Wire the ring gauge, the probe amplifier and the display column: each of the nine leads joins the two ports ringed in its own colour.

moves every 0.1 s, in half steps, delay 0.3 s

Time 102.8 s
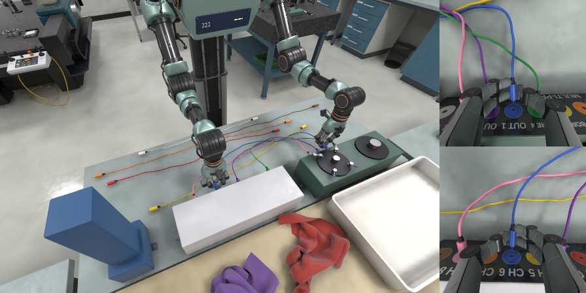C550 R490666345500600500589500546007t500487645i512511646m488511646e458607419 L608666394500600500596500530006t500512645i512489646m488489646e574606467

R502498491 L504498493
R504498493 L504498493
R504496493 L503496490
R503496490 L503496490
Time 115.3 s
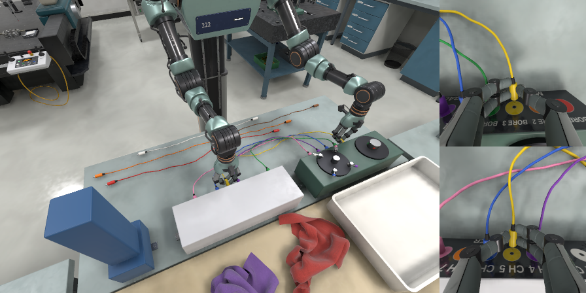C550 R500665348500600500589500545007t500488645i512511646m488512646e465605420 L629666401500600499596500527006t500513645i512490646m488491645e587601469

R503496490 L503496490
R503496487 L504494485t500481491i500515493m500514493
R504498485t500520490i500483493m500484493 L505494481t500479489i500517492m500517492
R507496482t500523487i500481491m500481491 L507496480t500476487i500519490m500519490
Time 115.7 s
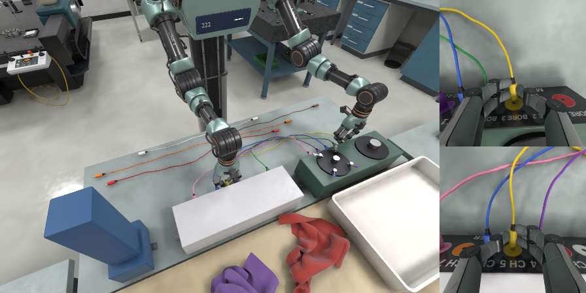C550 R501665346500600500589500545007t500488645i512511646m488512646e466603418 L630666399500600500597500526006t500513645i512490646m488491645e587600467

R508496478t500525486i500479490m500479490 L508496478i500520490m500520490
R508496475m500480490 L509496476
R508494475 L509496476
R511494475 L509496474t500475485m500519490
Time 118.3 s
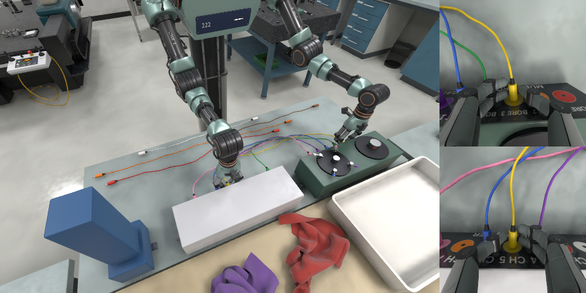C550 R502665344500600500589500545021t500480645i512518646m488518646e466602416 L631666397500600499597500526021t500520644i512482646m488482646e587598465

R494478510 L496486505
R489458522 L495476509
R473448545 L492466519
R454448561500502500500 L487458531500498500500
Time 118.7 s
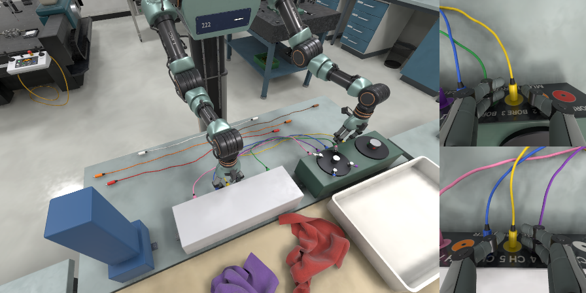C550 R502665344501600500589500545028t500477645i512522646m488522646e466602416 L630665397500600499597500526028t500523645i512478647m488478647e587598465

R420464545500512500500 L480460543500488500500
R390486512500524500500 L473466548500476500500
R377500488502540501500 L461478537502460501500
R377506475503556500500 L450486526502444501500
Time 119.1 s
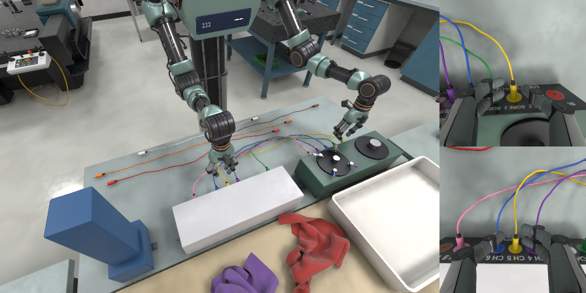C550 R495654354501600499590500543028t500477645i512522646m488522646e463609425 L629658402501600499596500528028t500523645i512478647m488478647e587601470

R381506473503566500500 L443496515502434501500
R389506477500568500500 L445500506502430501500
R396504480500568500500 L446504502500430500500
R398502482500568500500 L449506502500430500500
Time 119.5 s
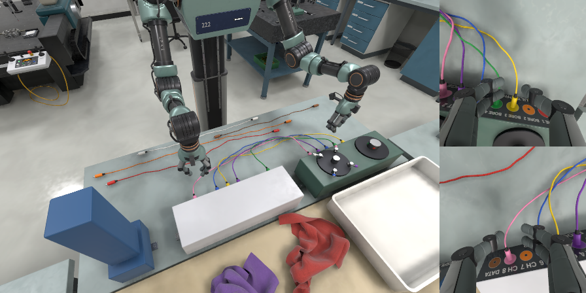C550 R469654350501600500599500511028t500477645i512522646m488522646e443612424 L620654409501600499581500558028t500523645i512478647m488478647e585607479

R399504480500568500500 L448506500500430500500
R397504479500570500500 L447504497499430502500
R395504479500568500500 L446504499499430502500
R390504478500566500500 L445506500502432501500
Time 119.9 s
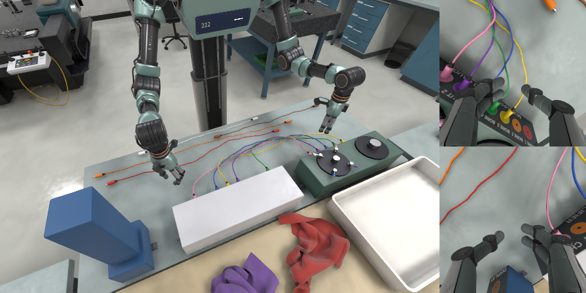C550 R447655345500600500592500461028t500477645i512522646m488522646e423609421 L608655409501600500541499591028t500523645i512478647m488478647e577611480

R390504478500562500500 L443506499502438501500
R396502480500552500500 L446506499500446500500
R416502484499534502500 L459506499500464500500
R444500489499516502500 L473502501499484502500
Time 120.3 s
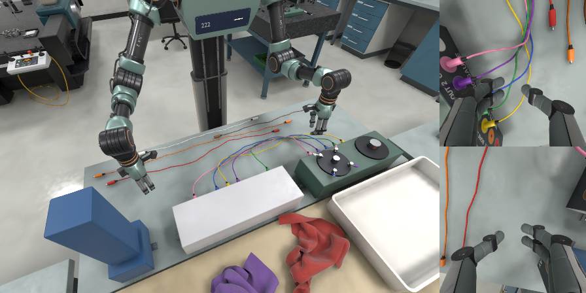C550 R423657340500600500561500421028t500477645i512522646m488522646e408601418 L596657408500600501491499600028t500523645i512478647m488478647e567614480

R470498495 L486500501
L497500503500500500500
hold
L502500504500500500500
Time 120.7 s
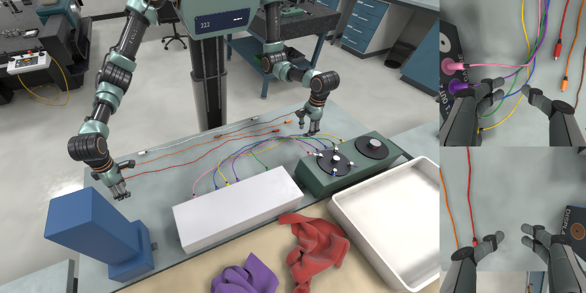C550 R408658336500600500543500410028t500477645i512522646m488522646e400595415 L588657407500600500470500595028t500523645i512478647m488478647e559616479

L500498503
hold
hold
R503496503
hold
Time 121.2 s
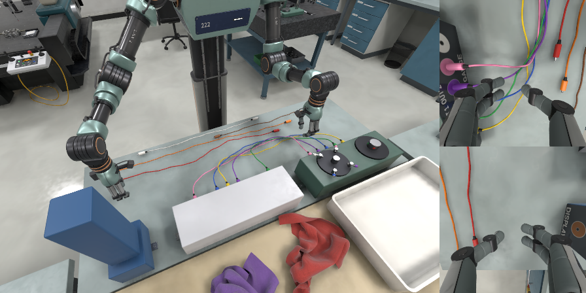C550 R406658336500600500543500410028t500477645i512522646m488522646e400595415 L588658408500600501469499595028t500523645i512478647m488478647e558616479

hold
hold
B497498500
B487493500
B473486501
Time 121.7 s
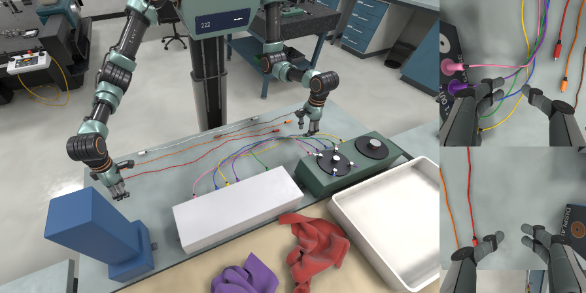C550 R407658336500600500543500410028t500477645i512522646m488522646e400595415 L588658408500600501469499595028t500523645i512478647m488478647e558616479

B462479501
B455476501
B455476501
B460479501
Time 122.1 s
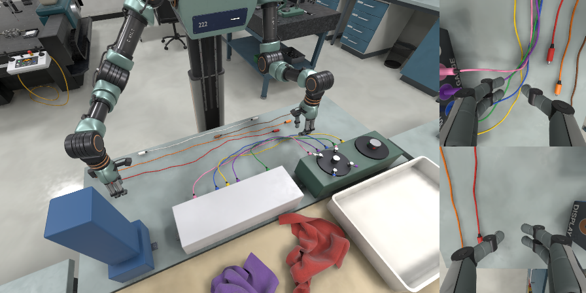C550 R402658340500600500543501410028t500477645i512522646m488522646e395595419 L582659412499600501469499595028t500523645i512478647m488478647e553616484

B473485500
B487493500
hold
hold
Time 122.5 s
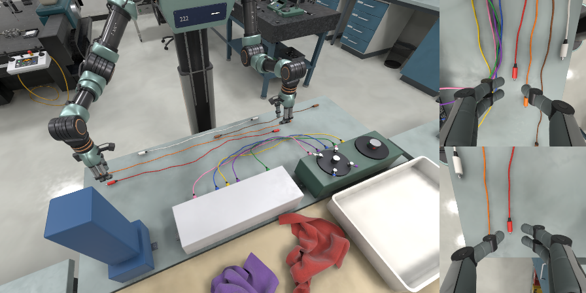C550 R383657355501600500543499410028t500477645i512522646m488522646e379595432 L564657428501600500469500595028t500523645i512478647m488478647e537616497

hold
hold
hold
hold
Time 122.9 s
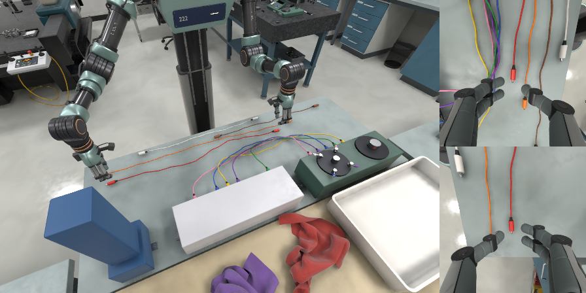C550 R384658354500600500543500410028t500477645i512522646m488522646e376595434 L565658427500600501469499595028t500523645i512478647m488478647e534616499

hold
hold
hold
R499512502 L502514501
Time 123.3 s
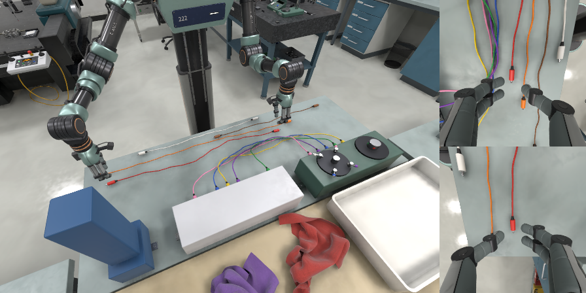C550 R383658356500600500543500410028t500477645i512522646m488522646e376595435 L563657428500600500469500595028t500523645i512478647m488478647e534616499

R495528503 L497530503
R495544503 L495546503
R496552499 L497554500
R498554499 L500556500499502502500
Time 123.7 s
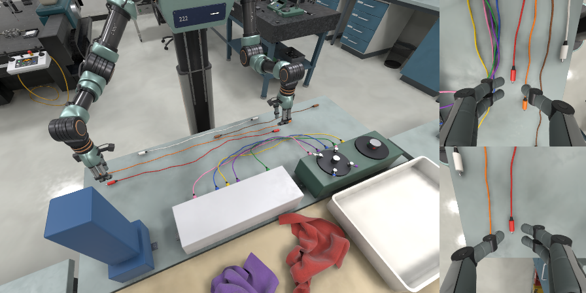C550 R383660355500600500543500410028t500477645i512522646m488522646e376595434 L564660427500600501469499595028t500523645i512478647m488478647e534616499

R500550500 L500552500
R500536503 L500538503
R500522503 L499524504
R500510503 L500510503
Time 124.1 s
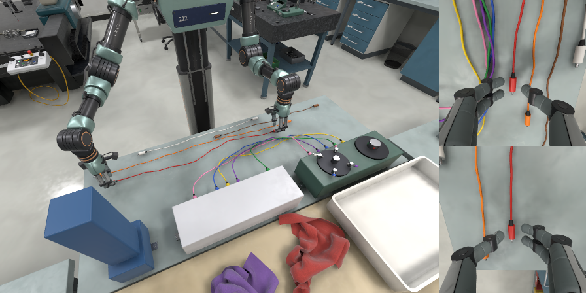C550 R382670354500600500543500410028t500477645i512522646m488522646e381597433 L563670427500600501469499595028t500523645i512478647m488478647e533616500

L500502503
Li500499500
Rt500499501 L500502503m500499500
Rt500503501i500497501m500497501 Lt500497500i500504500m500504500
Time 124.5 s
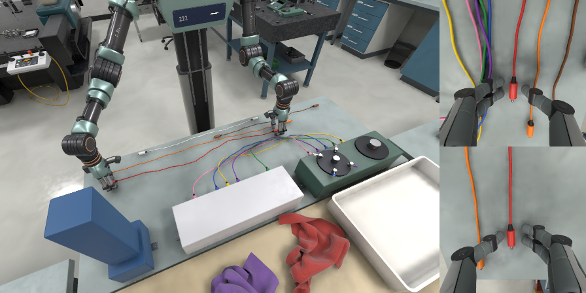C550 R382676354500600500543500410028t500477645i512522646m488522646e384597432 L563676427500600500470500595027t500523645i512479647m488479647e533616501

Rt500504500i500496500m500496500 Lt500496500i500505500
R500500503500502500500t500505500i500495500m500495500 Lt500496500m500505500
Rt500505500i500495500m500495500 Lt500496500i500505500m500505500
Rt500505500i500495500m500495500 Lt500496500i500505500m500505500
Rt500505500i500495500m500495500 Lt500496500i500505500m500505500
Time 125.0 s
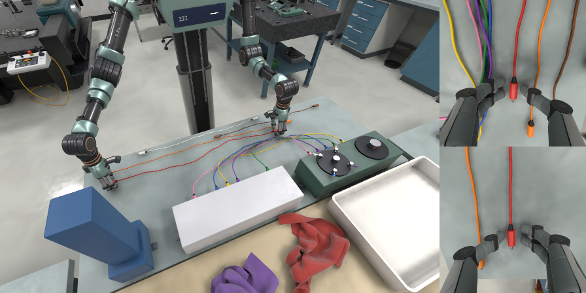C550 R382676354500600500543500410023t500479646i512519647m488520647e384597432 L563676427500600500470500595022t500520645i512482647m488481646e533616501

Rt500505500i500495500m500495500 Lt500496500i500505500m500505500
Rt500505500i500495500m500495500 Lt500496500i500505500m500505500
Rt500501500i500495500m500498500 Lt500501500i500501500m500505500
Rt500507497i500496498m500496498 Lt500495498i500504498m500504498
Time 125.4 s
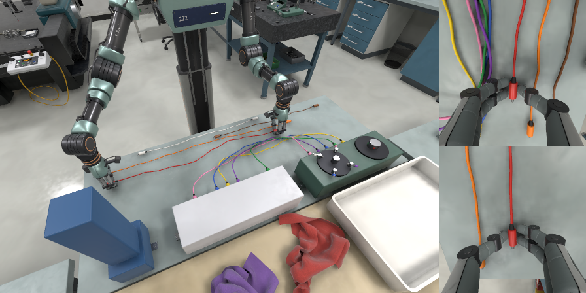C550 R382676354500600500543500410014t500484646i512514647m488514647e384597431 L563676427500600500470500595014t500516645i512486647m488485646e533616501

Rt500518491i500488494m500488494 Lt500484493i500512495m500511495
R500502503t500528485i500481490m500480490 Lt500474486i500519491m500518491
Rt500529484i500479490m500479490 Lt500472484i500521489m500520490
Rt500527484 Lt500473485i500522489
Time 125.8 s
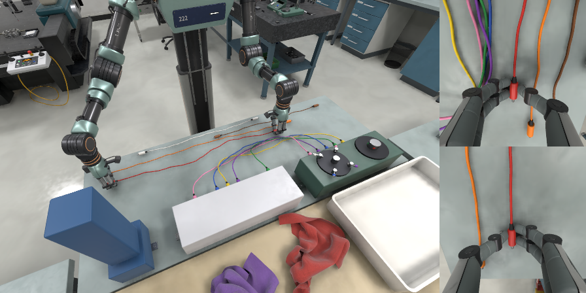C550 R382676354500600500543500410009t500485646i512511647m488511647e384597431 L563676427500600500470500595010t500515645i512489646m488489646e533616500

Ri500479490 Lt500474486
Rt500526485 Lm500520490
Ri500479489
hold
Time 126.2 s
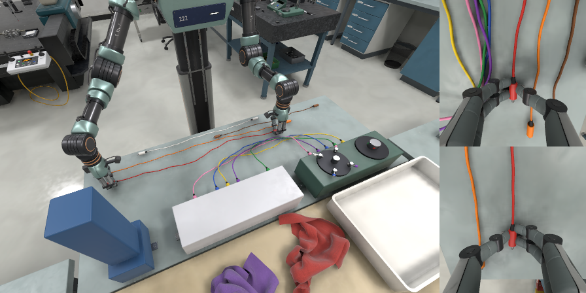C550 R382676354500600500543500410006t500488644i512510646m488511646e384597432 L563676427499600500470500595007t500513644i512489646m488489646e533616501

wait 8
R503496503 L499498502
R508476506 L494488500
R518450510500498500500t500523488i500481491m500481491 L490472499t500477487i500520490m500519491
R528422513500490500500t500518491i500485493m500485493 L486454498500508500500t500482492i500515493m500514494
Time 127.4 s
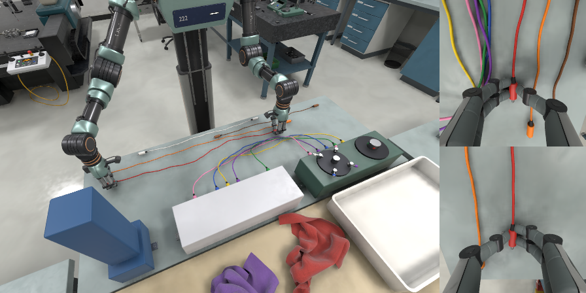C550 R382676354500600500543500410006t500488644i512510646m488511646e384597432 L563676427499600500470500595007t500513644i512489646m488489646e533616501

R541410519500480500500 L483442499500518500500
R574428523500464500500t500521490i500483492m500483492 L488434498500536500500
R604460525500450500500t500523488i500481491m500481491 L500436497500550500500
R621484524502440501500t500526485i500479489m500479489 L527454499500560500500
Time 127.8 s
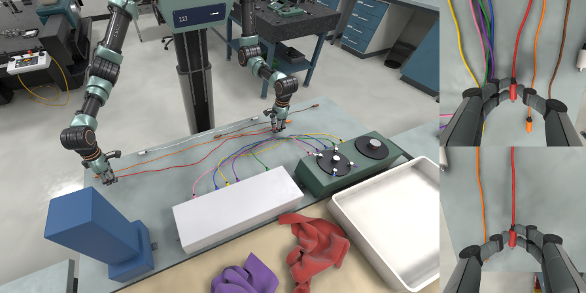C550 R385667356500600500545500411006t500488644i512510646m488511646e380598435 L561671426499600500472500596007t500513644i512489646m488489646e531616500

R624490523502434501500t500521489i500483492m500483492 L554470501500564500500
R621492524501430498500t500518491i500485493m500485493 L567484504500568500500
R616492524501430498500 L567490507500570500500
R613492524500430500500 L563492509500568500500
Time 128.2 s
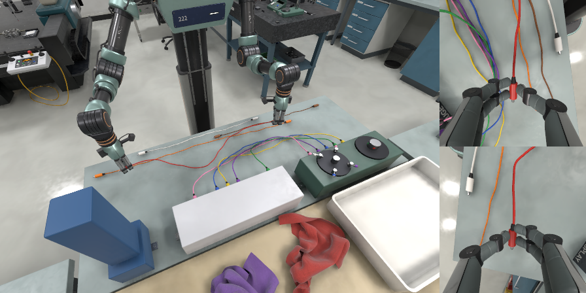C550 R405657361499600500573500432006t500488645i512510646m488511646e385603438 L561658426500600500506500600007t500513645i512489646m488489646e532615498

R613492524500432500500 L563490506500568500500
R616494524501432498500 L566492506500568500500
R618494524500432500500 L569492506500566500500
R616494524500438500500 L566494506500560500500
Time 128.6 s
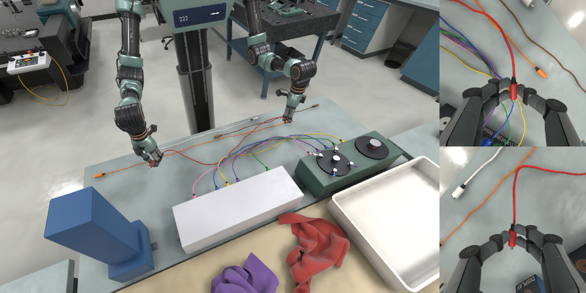C550 R431655366500600500598500478006t500487645i512510646m488511646e404610440 L576656426500600500554500584007t500513645i512489646m488489646e544613498

R608494523500448500500 L561492505498552499500
R584494518500464500500 L547494506498536499500
R561494515500476500500 L533492504498524499500
R528496508498488499500 L513494503500512500500
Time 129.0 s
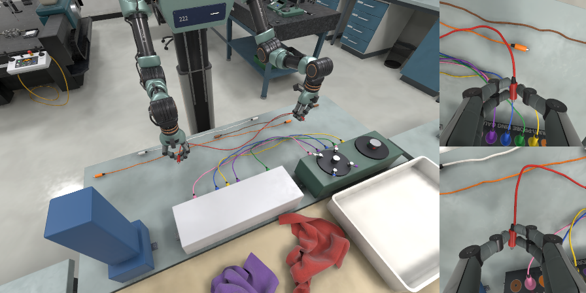C550 R456654371500600500596500527006t500487645i512510646m488511646e426611443 L590655427500600501587500549007t500513645i512489646m488489646e556609498

L502496501
R496500502
hold
hold
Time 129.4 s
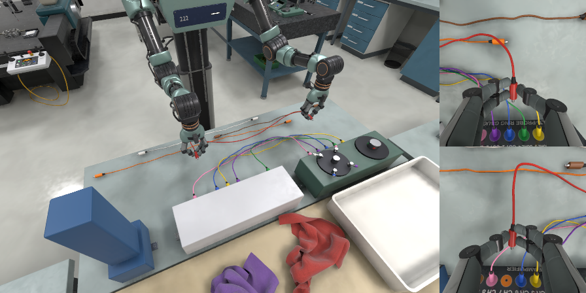C550 R470654374499600500589501545006t500487645i512510646m488511646e438610445 L598654428500600500595500531007t500513645i512489646m488489646e561606498

hold
R496500502 L497498500
hold
hold
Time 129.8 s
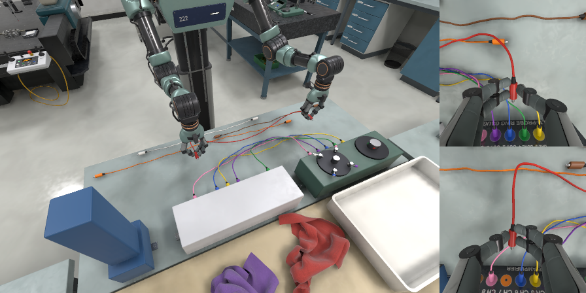C550 R470654374500600500589500546006t500487645i512510646m488511646e438610446 L598654428500600500595500530007t500513645i512489646m488489646e561606498

hold
B502503500
B508511500
B516523500
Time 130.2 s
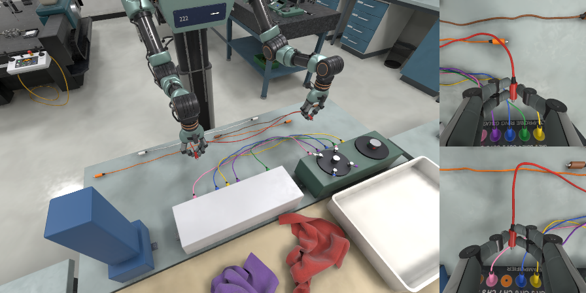C550 R470654374500600500589500545006t500487645i512510646m488511646e438610446 L598654428500600500595500531007t500513645i512489646m488489646e561606498

B523534500
B528543500
B533550501
B534550501
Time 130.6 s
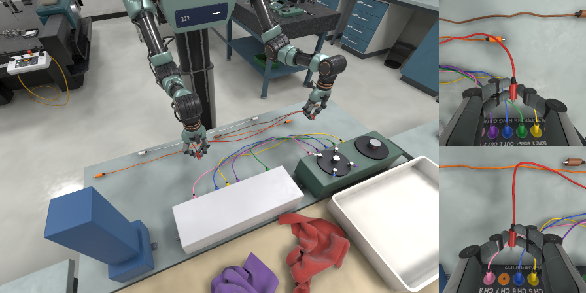C550 R474654373501600500589500545006t500487645i512510646m488511646e443610444 L602653427501600500595499531007t500513645i512489646m488489646e567606496

B533548501
B528542500
L489492504 B523534500
B516523500
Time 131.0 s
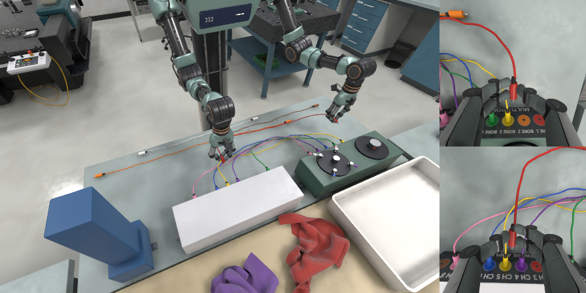C550 R500654368500600500589500546006t500487645i512510646m488511646e467610440 L628654422500600500595500531007t500513645i512489646m488489646e591606492

B508511500
hold
hold
hold
